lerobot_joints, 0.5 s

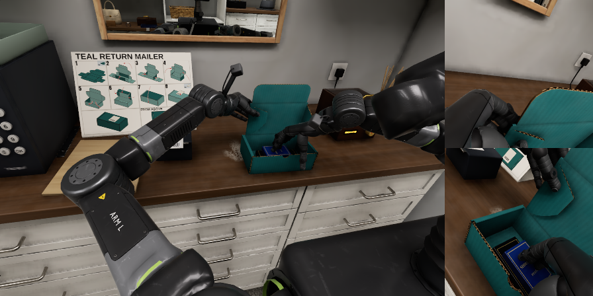R joints 97 46 -78 114 75 -71 49, 486 -98 64, -8 11 -99, 91 41 -3, 96, tips 15 -9 124, 21 101 126, 3 107 125, -12 103 122, -28 102 103. L joints 91 33 -71 90 80 -41 75, 603 -22 159, -6 -85 -52, -100 6 0, 2, tips 14 -43 121, 21 -59 124, 4 -60 124, -12 -60 122, -28 -60 110. Torso joints 215. Base. Camera -16 250 485, 79 -21 -58, -22 -97 6
{"right_j1.pos": 97.5, "right_j2.pos": 46.0, "right_j3.pos": -77.9, "right_j4.pos": 114.2, "right_j5.pos": 74.9, "right_j6.pos": -71.4, "right_j7.pos": 48.8, "right_grip.pos": 100, "right_thumb_x.pos": 14.9, "right_thumb_y.pos": -9.3, "right_thumb_z.pos": 123.9, "right_index_x.pos": 21.0, "right_index_y.pos": 101.5, "right_index_z.pos": 125.6, "right_middle_x.pos": 3.4, "right_middle_y.pos": 107.3, "right_middle_z.pos": 124.8, "right_ring_x.pos": -12.1, "right_ring_y.pos": 103.0, "right_ring_z.pos": 121.9, "right_little_x.pos": -28.1, "right_little_y.pos": 102.4, "right_little_z.pos": 103.4, "left_j1.pos": 90.9, "left_j2.pos": 33.1, "left_j3.pos": -70.7, "left_j4.pos": 90.1, "left_j5.pos": 80.3, "left_j6.pos": -41.0, "left_j7.pos": 74.6, "left_grip.pos": 2, "left_thumb_x.pos": 13.7, "left_thumb_y.pos": -42.7, "left_thumb_z.pos": 120.9, "left_index_x.pos": 20.7, "left_index_y.pos": -58.5, "left_index_z.pos": 124.0, "left_middle_x.pos": 4.2, "left_middle_y.pos": -60.0, "left_middle_z.pos": 123.6, "left_ring_x.pos": -12.3, "left_ring_y.pos": -60.4, "left_ring_z.pos": 121.6, "left_little_x.pos": -27.7, "left_little_y.pos": -60.5, "left_little_z.pos": 109.5, "t1.pos": 215.4, "forward.pos": 0.0, "left.pos": 0.0, "turn_left.pos": 0.0}

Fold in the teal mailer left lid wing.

{"right_j1.pos": 97.1, "right_j2.pos": 45.4, "right_j3.pos": -78.5, "right_j4.pos": 113.1, "right_j5.pos": 76.5, "right_j6.pos": -72.1, "right_j7.pos": 48.0, "right_grip.pos": 99, "right_thumb_x.pos": 14.9, "right_thumb_y.pos": -9.5, "right_thumb_z.pos": 124.2, "right_index_x.pos": 21.0, "right_index_y.pos": 103.3, "right_index_z.pos": 125.7, "right_middle_x.pos": 5.1, "right_middle_y.pos": 100.6, "right_middle_z.pos": 126.8, "right_ring_x.pos": -12.0, "right_ring_y.pos": 103.2, "right_ring_z.pos": 121.9, "right_little_x.pos": -28.1, "right_little_y.pos": 101.9, "right_little_z.pos": 104.1, "left_j1.pos": 89.5, "left_j2.pos": 33.1, "left_j3.pos": -68.1, "left_j4.pos": 87.4, "left_j5.pos": 90.6, "left_j6.pos": -42.7, "left_j7.pos": 61.4, "left_grip.pos": 0, "left_thumb_x.pos": 14.1, "left_thumb_y.pos": -44.6, "left_thumb_z.pos": 119.7, "left_index_x.pos": 20.9, "left_index_y.pos": -57.0, "left_index_z.pos": 123.5, "left_middle_x.pos": 3.9, "left_middle_y.pos": -58.9, "left_middle_z.pos": 123.0, "left_ring_x.pos": -12.2, "left_ring_y.pos": -60.0, "left_ring_z.pos": 121.4, "left_little_x.pos": -27.8, "left_little_y.pos": -60.1, "left_little_z.pos": 109.5, "t1.pos": 214.9, "forward.pos": 0.0, "left.pos": -0.2, "turn_left.pos": 0.0}
